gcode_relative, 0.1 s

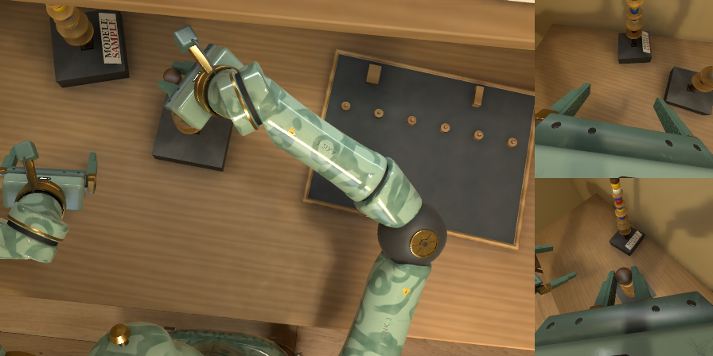R 627 52 310, 34 61 -71, 88 -48 1, 26. L 503 248 218, 64 24 -73, 8 -97 -24, 110. Base. Camera 323 -120 1154, 19 2 -98, 10 -100 0

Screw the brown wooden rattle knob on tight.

T1 G91 G1 X-0.1 Y0.6 Z0.0 A-0.2 B-0.1 C-10.8 S20.0
